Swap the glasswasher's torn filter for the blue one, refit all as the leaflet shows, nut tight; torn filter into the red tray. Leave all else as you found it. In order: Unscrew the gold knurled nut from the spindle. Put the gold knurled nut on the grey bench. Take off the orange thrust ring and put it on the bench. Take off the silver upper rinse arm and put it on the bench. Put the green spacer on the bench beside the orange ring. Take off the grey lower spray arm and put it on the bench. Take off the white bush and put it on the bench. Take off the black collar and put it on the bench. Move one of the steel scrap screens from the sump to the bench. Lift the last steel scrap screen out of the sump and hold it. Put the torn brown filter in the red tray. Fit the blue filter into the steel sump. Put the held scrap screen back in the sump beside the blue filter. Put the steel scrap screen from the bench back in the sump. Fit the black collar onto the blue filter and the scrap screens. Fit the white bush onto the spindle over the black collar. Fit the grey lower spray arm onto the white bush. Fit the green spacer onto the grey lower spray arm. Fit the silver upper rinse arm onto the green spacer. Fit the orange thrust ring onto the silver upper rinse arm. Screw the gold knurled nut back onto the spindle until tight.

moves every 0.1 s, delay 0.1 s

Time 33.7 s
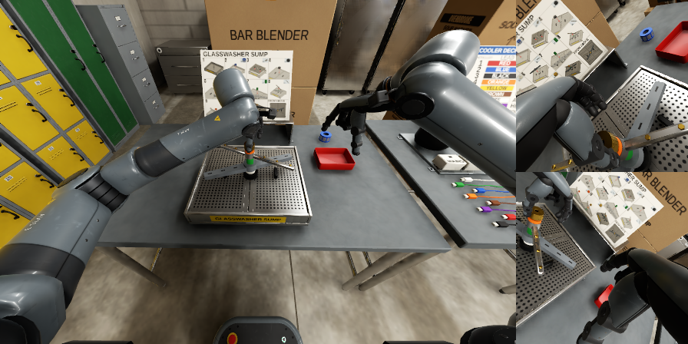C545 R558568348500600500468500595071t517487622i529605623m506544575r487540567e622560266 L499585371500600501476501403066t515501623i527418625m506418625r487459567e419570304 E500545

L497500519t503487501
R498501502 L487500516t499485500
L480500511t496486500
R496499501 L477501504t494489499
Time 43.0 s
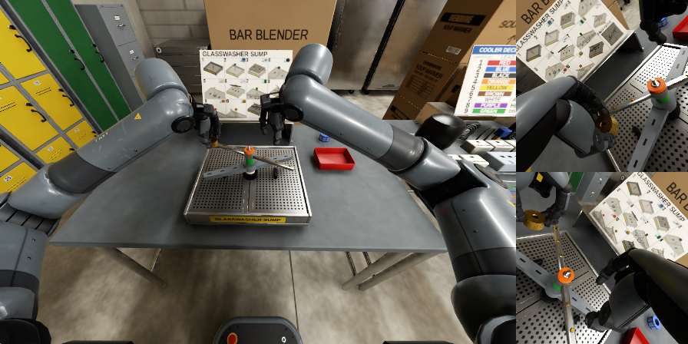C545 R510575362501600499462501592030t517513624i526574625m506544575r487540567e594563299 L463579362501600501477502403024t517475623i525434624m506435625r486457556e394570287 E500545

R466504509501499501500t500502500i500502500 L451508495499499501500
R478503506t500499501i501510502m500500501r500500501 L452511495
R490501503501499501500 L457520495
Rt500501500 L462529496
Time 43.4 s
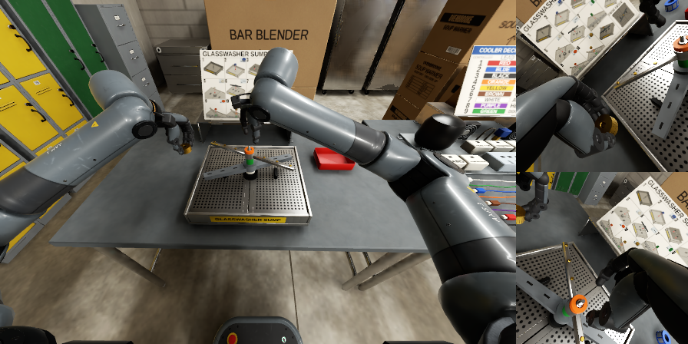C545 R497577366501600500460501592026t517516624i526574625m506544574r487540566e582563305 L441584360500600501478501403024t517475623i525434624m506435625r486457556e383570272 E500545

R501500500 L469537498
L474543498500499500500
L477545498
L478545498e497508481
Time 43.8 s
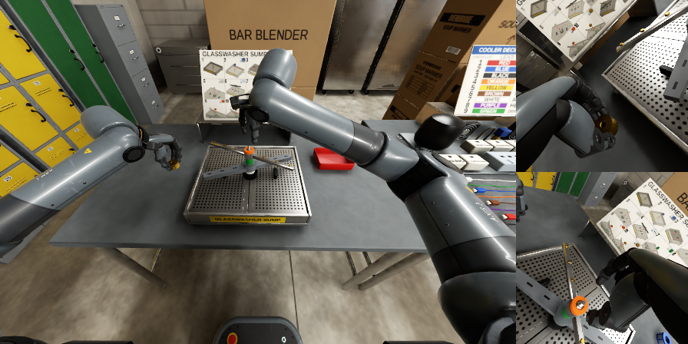C545 R496577366500600500460500592026t517517624i526575625m506544575r487540567e581563305 L428601359500600501478501402024t517475623i525434624m506435625r486457556e378573259 E500545

L479544498
L480542498
L484534498500499500500
L489523499
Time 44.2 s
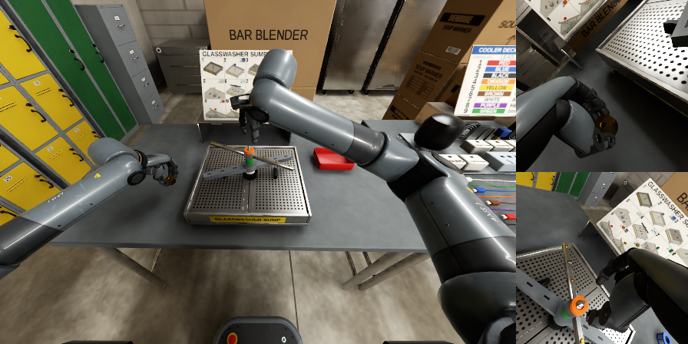C545 R496577366500600500460500592026t517517624i526575625m506544575r487540567e581563305 L418621358500600500479500402024t517475623i525434624m506435625r486457556e378578252 E500545

L495510499
hold
L500499500
hold
R500501500 L500501500
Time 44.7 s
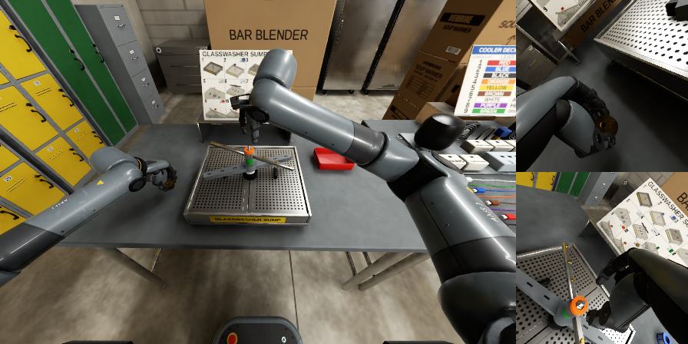C545 R496577366500600500460500592026t517517624i526575625m506544575r487540567e581563305 L416625358500600501479501402024t517475623i525434624m506435625r486457556e378579250 E500545

R499509498 L501509500
R498518497 L501517501
R498521497 L501519501
R498519498500501500500 L500517501
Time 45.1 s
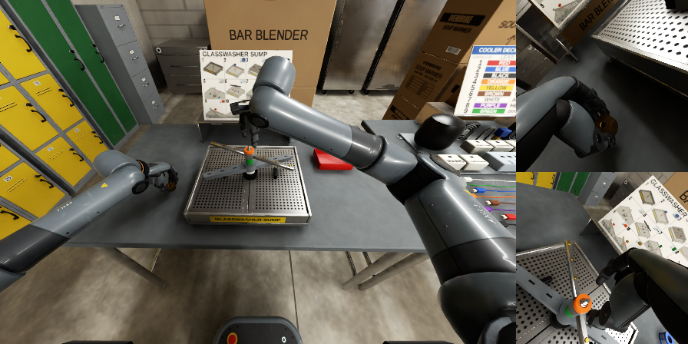C545 R496581366500600500460500592026t517517624i526575625m506544575r487540567e581565305 L416629358500600500479500402024t517475623i525434624m506435625r486457556e379581250 E500545

R499518499 L500514500
R500514500 L500511500
R501508500 L501506500
hold
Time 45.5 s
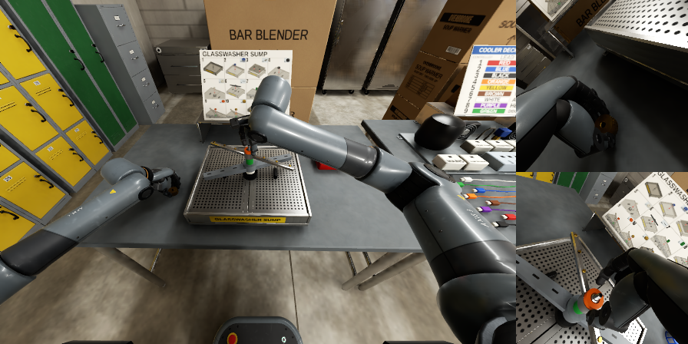C545 R496589365500600500461500592026t517517624i526575625m506544575r487540567e582569303 L416636358500600501479501402024t517475623i525434624m506435625r486457556e380585250 E500545

R500500500
hold
Rt500503500i500496500 Lt502480495i499510498m500509497
R500500500t500505500i500494500 Lt501493499i500503499m500503499
R500501500t500505500 L500500500t500501500i500499500m500499500
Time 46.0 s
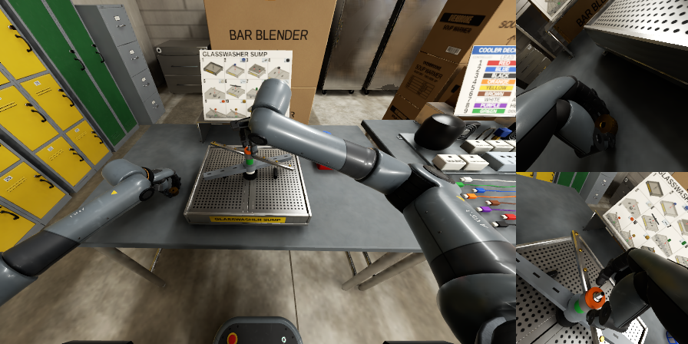C545 R496589365500600500461500592024t517518624i526573625m506544575r487540567e582569303 L417636359500600501479501402025t517476623i525434625m506435625r486457556e380585250 E500545

Rt500505500i500494500 Lt500501500i500499500m500499500
Rt500504500i500494500 Lt500501500i500498500m500498500
Rt500504500i500494500 Lt500502500i500498500m500498500
Rt500502499i500496499 Lt500505500i501494500m500493500r500501502
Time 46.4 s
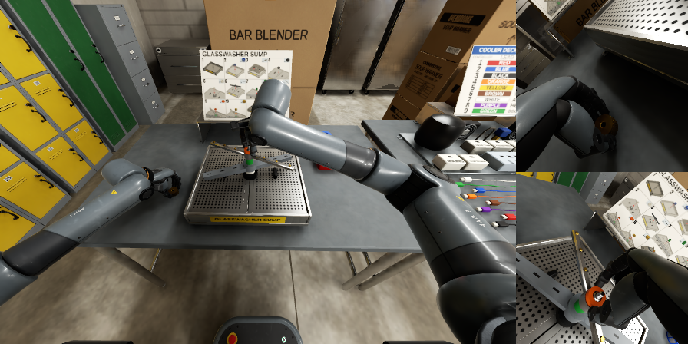C545 R496590365500600500461500592017t517523624i525567626m506544575r487540567e582569303 L416636358500600501479501402029t517478624i525431625m506433625r486457556e380585250 E500545

Rt501508498i500491497m500500498r500500498 Lt500508499i501492500m500489499r500501505
Rt501514496i499486495m500500497r500500497 Lt500504500i501494500m500492500r500501505
Rt502516496i499485495 Lm500496500r500501505
Rt502517496m500500497r500500497 Lr500501505
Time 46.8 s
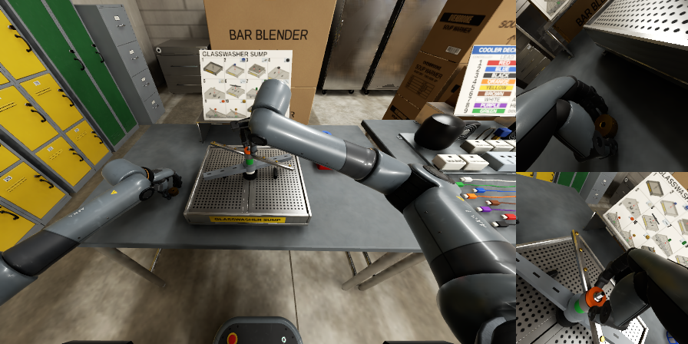C545 R496590365500600500461500592015t516524623i525565625m506544573r487540564e582569303 L416636358500600501479501402044t517484623i526424625m506423625r487458561e380585250 E500545

Rt503516497m500500497r500500497 Lt500499500r500501505
Ri499485495m500500497 Lr500501504
R500498500m500500497r500500497 L500498499
R500489499 L500487499
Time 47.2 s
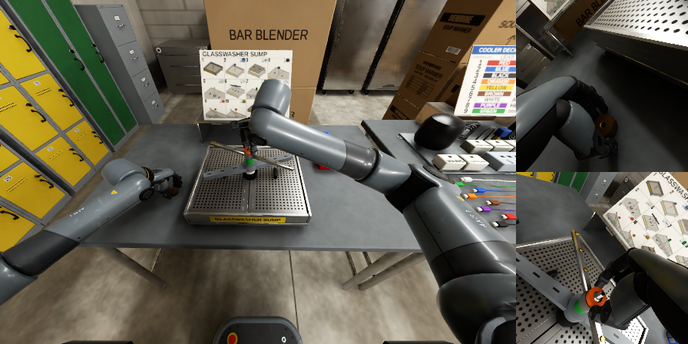C545 R496590365500600500461500592014t516524623i525565625m506544569r487540561e582569303 L417636358500600501479501402043t517483623i526424625m506423625r487460566e380585250 E500545

R502479499m500500497r500500497 L501474500
R510472501 L504464500500501500500
R520471503499501500500m500500497r500501498 L509459500
R536484505499503500500e522491492 L515456501500503500500
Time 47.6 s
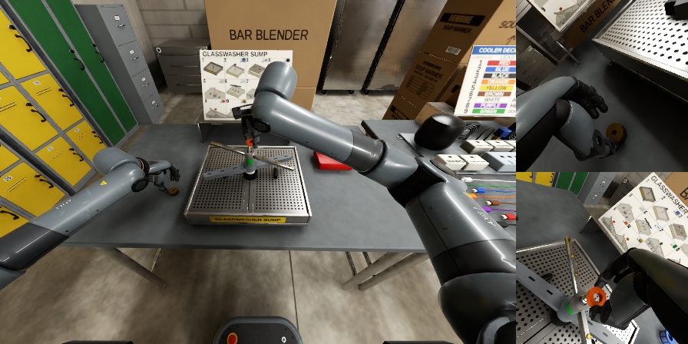C545 R499580365500600500461500592014t516524623i525565625m506544566r487540558e583566304 L418624358500600501479501402043t517483623i526424625m506423625r487460567e379581250 E500545

R549500506500504500500e533498484 L520454502500504500500
R555508507500504500500t504516496m500501498r500501499 L523453502499504500500
R555508507500504500500 L524453502500504500500
R554509507500504500500 L523454502500504500500
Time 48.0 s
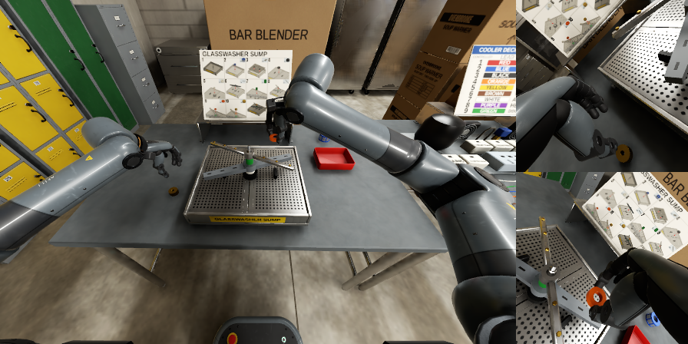C545 R519580368500600500466500594014t516524623i525565625m506545564r487542557e594565298 L426603359500600501473501404043t517483623i526424625m506423625r487460567e378574256 E500545

R553509507500504500500 L524455503500504500500
R553510508499504499500 L530460503500504500500
R552514508499504499500 L537467504500504500500
R546525507500505500500 L543478505500504500500
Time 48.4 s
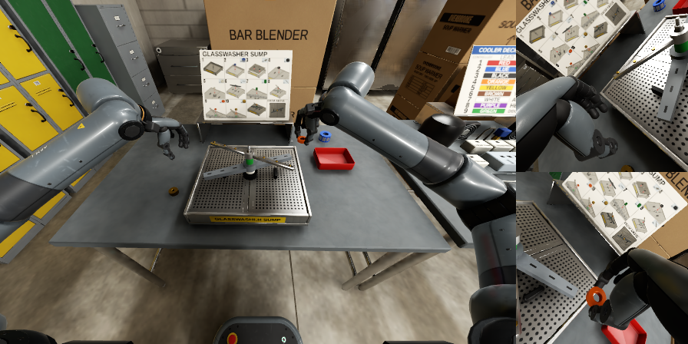C545 R543584371501600499472501596015t516524623i525565625m506545563r487542557e607566287 L439585360500600501467501406043t517483623i526424625m506423625r487460567e380570267 E500545

R538536505500505500500 L547486505500504500500
R528545504500505499500 L550491505500504500500
R520550503500504500500e507514484 L550492506500504500500
R515553502500504500500e504516486 L550494506500504499500
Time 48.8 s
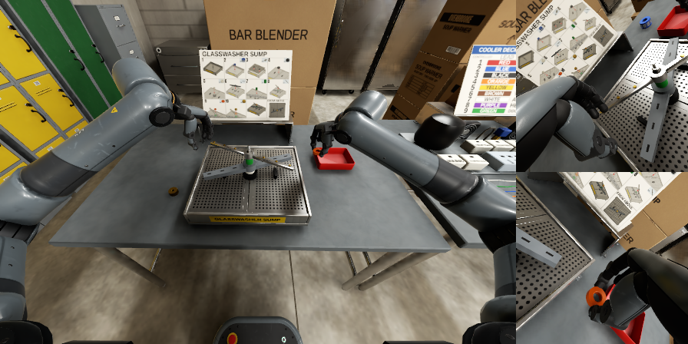C545 R558601373501600499479501598015t516524623i525565625m506545563r487542557e613570278 L460578362500600501461500408043t517483623i526424625m506423625r487460567e389569282 E500545

R511553501501504500500e501518489 L551496505500504499500
R505550500501504500500 L551498505500504500500
R502545500500503500500 L549502505500504500500
R500538500 L540511503501503499500
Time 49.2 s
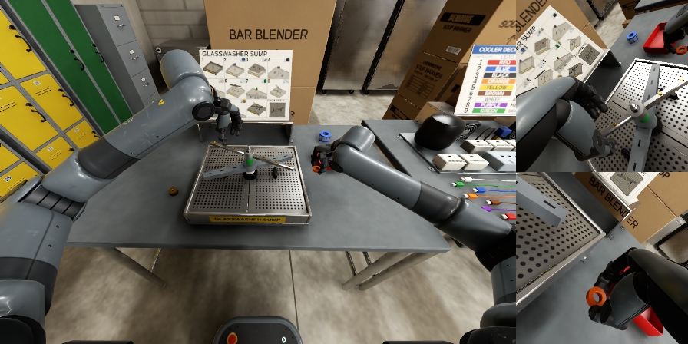C545 R562623373500600499485501599015t516524623i525565625m506545563r487542557e614578273 L483577365499600500456500410043t517483623i526424625m506423625r487460567e402568295 E500545

R500531500 L528521499
R499523500 L515524498
R499516499 L506524498
R499508499 L501522499
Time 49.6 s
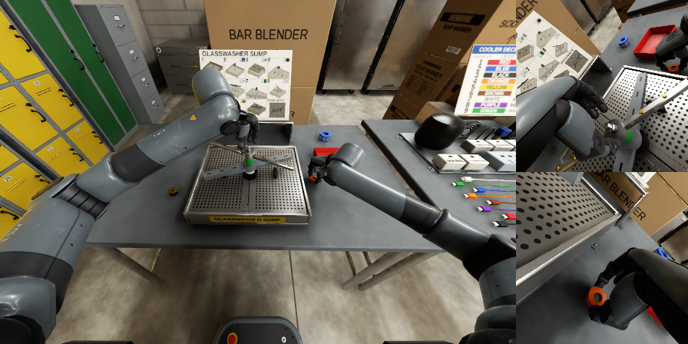C545 R562636373500600499485501599015t516524623i525565625m506545563r487542557e612584272 L494585365500600500454500411043t517483623i526424625m506423625r487460567e410572299 E500545

R500503500 L500518499
L500511500
hold
L500501501
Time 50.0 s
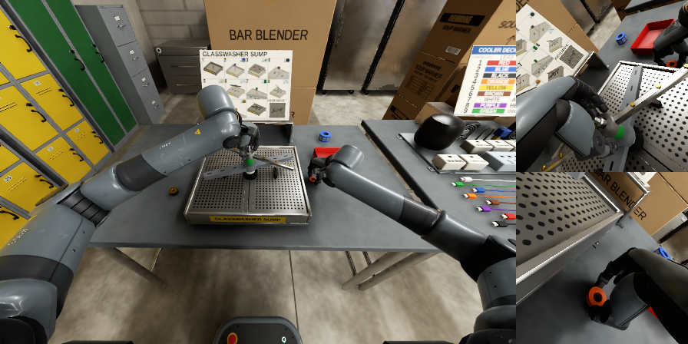C545 R562637373500600499485501599015t516524623i525565625m506545563r487542557e611585272 L494592364500600501454501411043t517483623i526424625m506423625r487460567e410575298 E500545

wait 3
R500502500t502508499i499493498 L500501501t500495500i500505500m500505500
R500500500t500501500i500499500 L500502501
Rt500499500i500501500 Li500505500m500506500
Rt500498500i500501500 Lt500496500i500505500m500506500
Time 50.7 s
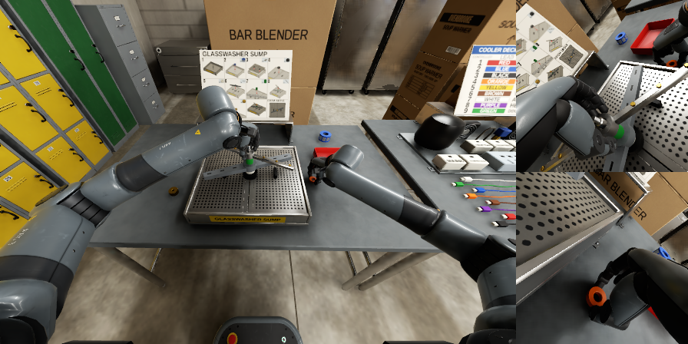C545 R562636373500600499485501599016t516523623i525566625m506545563r487542557e611585272 L494592365500600501454501411037t517480624i526427625m506427625r487460567e409576298 E500545

Rt500498500i500502500 Lt500496500i500505500m500506500
Rt500497500i500503500 Lt500496500i500505500m500506500
Rt501492500i501509500m500499504r500499504 Lt500501500i500499500m500506500
Rt501492500i501511500m500498507r500498506 Lt501495499i500503499m500503499
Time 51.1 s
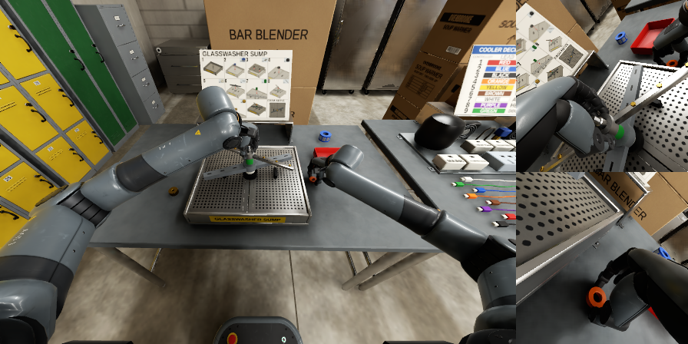C545 R562636373500600499485501599019t516521623i525568625m506545563r487542557e611585272 L494592365500600501454501411029t517477624i525431625m506433625r487460567e409576298 E500545

Rt501492500i501510500m500498508r500498506 Lt502484496i499507498m500506497r500500497
Rt501496500i501507500m500500507r500500506 Lt502480495i499510498m500507496
Rt500501500m500501505r500500504 Li499509498r500500497
Rt500503500i500501500m500501504r500500503 Li499510498m500508497r500500497
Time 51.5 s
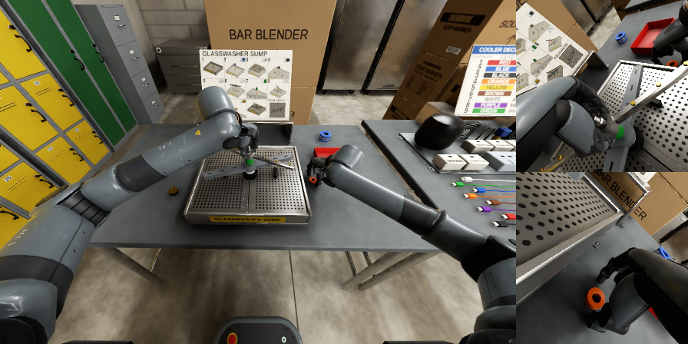C545 R562637373500600499485501599032t517513623i526579625m506543571r487540563e611585271 L494592365500600501454501411026t517475623i525432625m506435624r487460565e409576297 E500545

Rt500509500i499494500m500500502 Lr500500497
Rt501517498i499484498m500500498r500500498 Lr500500497
Rt502525495i498476495r500500497 Lr500500497
Rt500496500i500502500m500500501r500500501
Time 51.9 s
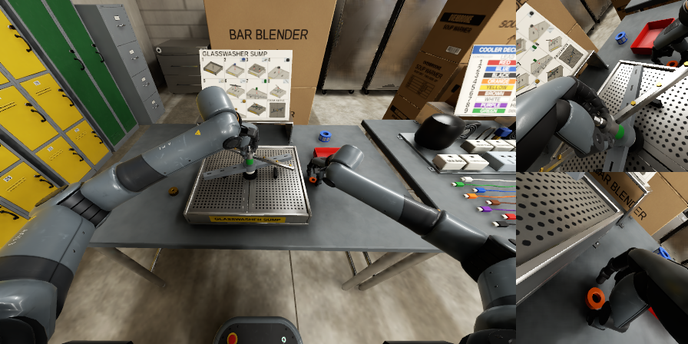C545 R562636373500600499485501599022t517520623i526574625m506544574r487540566e611585271 L494592365500600501454501411025t517475623i525432625m506435624r487460561e409576297 E500545

Rt500489501i501509501 Lr500499497
Rt500487501i501510501
Rt500494501i501504501
R500498499t500499500 L500498500r500499499
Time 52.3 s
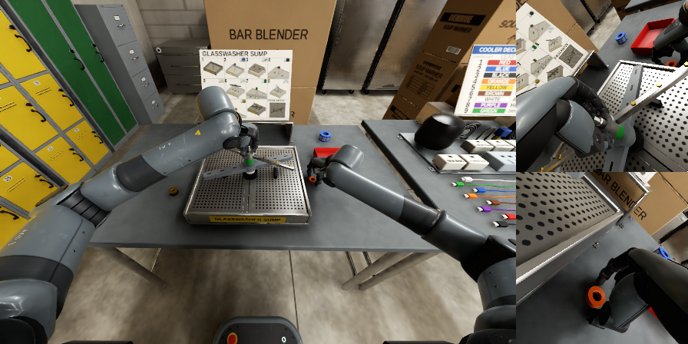C545 R562637373501600499485501599026t517517623i526576625m506544575r487540567e611585271 L494592364500600501454501411025t517475623i525432625m506435624r487459558e409576297 E500545

R500487499i500499500 L500490500e500492503
R501473500i500499500 L500479500
R501462500500500501500i500499500 L500466499t502480495i499511497m500509497r500499499
R499457499500498502500 L497459499t502477493i499513496m500510496
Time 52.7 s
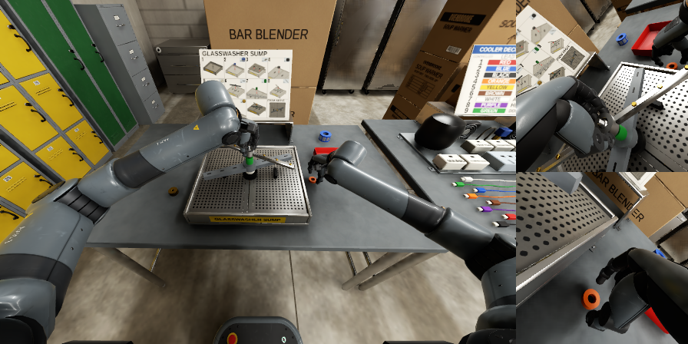C545 R562631373500600499485501599028t517516623i526577625m506544575r487540567e612582271 L494588365500600501454501411025t517475623i525432625m506435624r487458557e409573298 E500545

R497453499499497504500 L482466501500498500500t502475492i499514496m500511496
R493450500498496505500 L465479503500496500500
R484451499498495505500e500480511 L453492503500495500500
R476455498498495506500 L448500503500494500500
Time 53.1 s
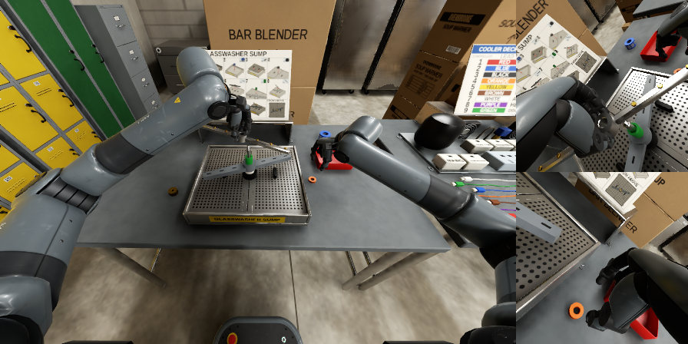C545 R560611373495600498481501598028t517516623i526576625m506544575r487540567e614575274 L486575365500600501457501410024t516475623i525432625m506435624r486457556e406567298 E500545

R466465497497495506500 L447503504500494500500
R457475497498494506500 L448503504500494500500
R452483497498494506500 L448504504499494501500
R450489497498495506500 L448505504500494501500
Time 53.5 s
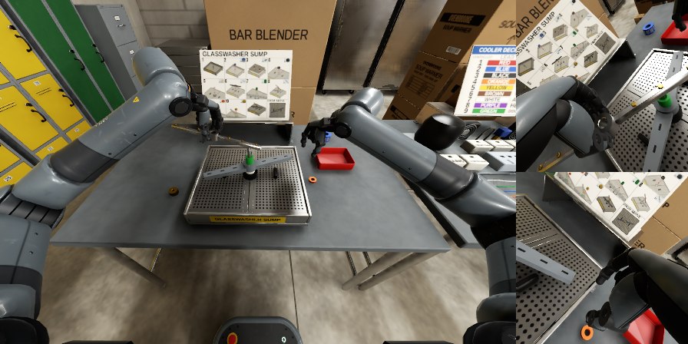C545 R546595372487599495473502596028t517516623i526576625m506544575r487540567e611571281 L463576367501600501465501406024t516474623i525432625m506435625r486457556e394568288 E500545

R449491496498495506500 L449509504500493500500e479497474
R449491496498495506500 L450514504500493500500
R450491496499495506500 L451517504500494500500t504476492
R451493496499496506500 L453520503500494500500
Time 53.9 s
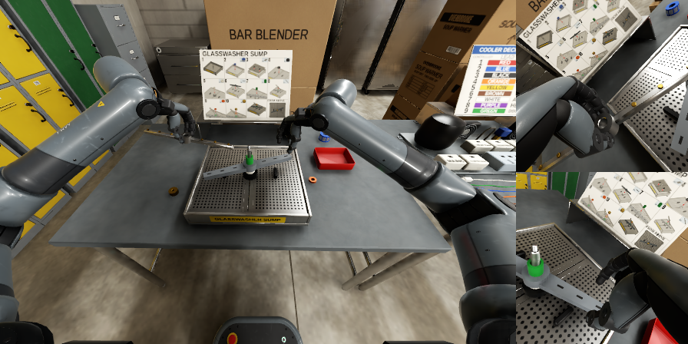C545 R524590371478597490465502594028t517516623i526576625m506544575r487540567e601573290 L440580369500600501475501403024t516474623i525432625m506435625r486457556e385567277 E500545

R456500494499497505500 L453522503500494501500
R462509491 L453523504500493501500
R470516490500499501500e488508504 L455525504500493500500
R477519490e492508501 L458528503500494500500
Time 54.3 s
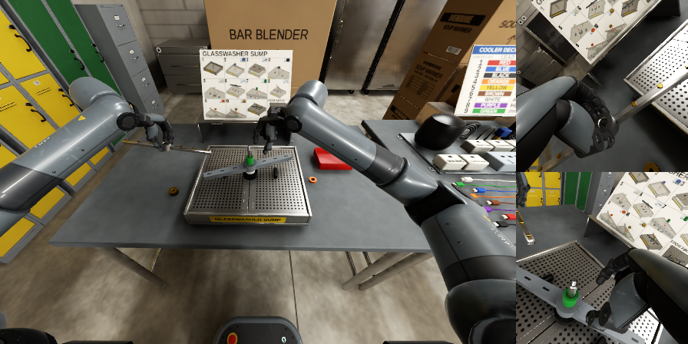C545 R504590368473595487461501592028t517516623i526576625m506544575r487540567e591575296 L419590371500600501484501401024t516474623i525432625m506435625r486457556e381568267 E500545

R486520493e495509499 L463533503500494500500
R492518496 L468539502500494501500
R497511498 L474544502500495501500
L479546502500497500500
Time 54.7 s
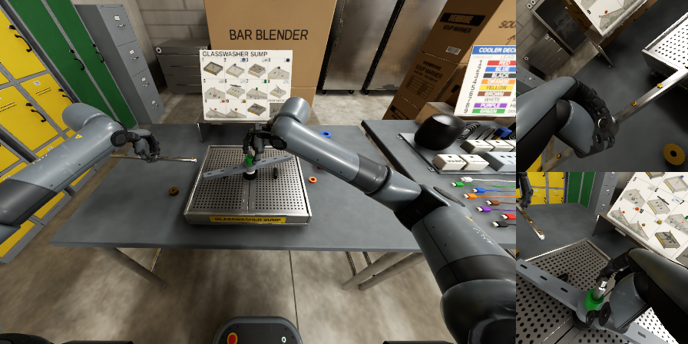C545 R496599365473595487460501592028t517516623i526576625m506544575r487540567e589579297 L402605373500600500494500400024t516474623i525432625m506435625r486457556e379572262 E500545

L485544501
L490540500
L495533500
L499527500
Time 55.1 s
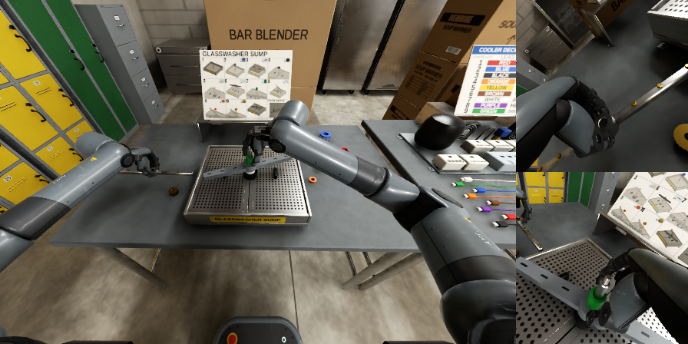C545 R496600365473595487460501592028t517516623i526576625m506544575r487540567e589579296 L395625373500600500496500400024t516474623i525432625m506435625r486457556e381579260 E500545

L500521500
L500515500
L500507499
L501502499
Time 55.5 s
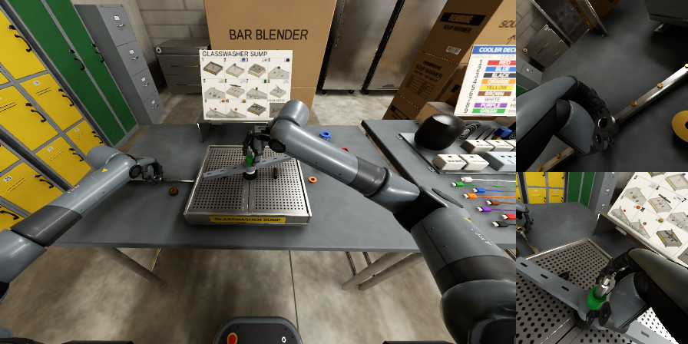C545 R496600365473595487460501592028t517516623i526576625m506544575r487540567e589579296 L394635373500600500496500400024t516474623i525432625m506435625r486457556e382583260 E500545

hold
hold
Rt500502500i500497500 Lt503482495i499511497m500508497
R500501500t500505500i500494500 L500500500t501494499i500504499m500503499
Lt500501500i500499500m500499500
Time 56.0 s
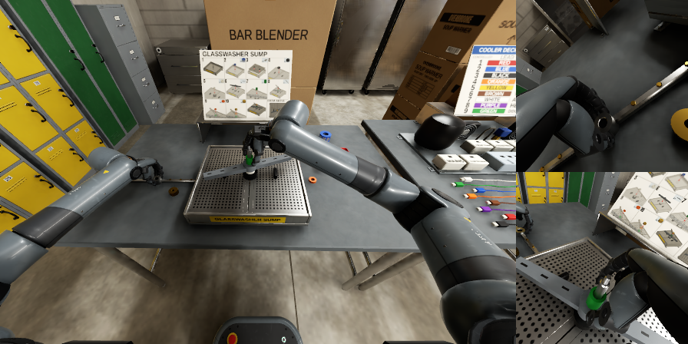C545 R496600365473595487460501592027t517516623i526576625m506544575r487540567e589579297 L394636373500600500496500400024t516475623i525432625m506435625r486457556e382583260 E500545

Rt500504500i500494500 Lt500501500i500499500
Rt500504500i500494500 Lt500501500i500498500m500498500
Ri500494500 Lt500501500i500498500m500497500
Rt499504500i499494500 Lt500505500i501494500m500492500r500501502
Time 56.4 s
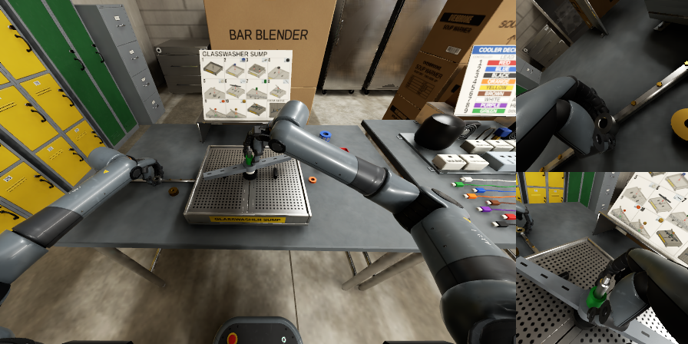C545 R496600365473595487460501592018t517521623i525568625m506544575r487540567e589579296 L394636373500600500496500400029t516477623i526430625m506434625r486457556e382583260 E500545

Rt499504500i499494500 L501499500t500508500i501493500m500490500r500501505
Rt500504500i500494500 Lt500505500i500495500m500493500r500501505
Rt501500500i500498499 L500499500r500501505
Rt501505499i499493497m500500499r500500499 Lr500501505
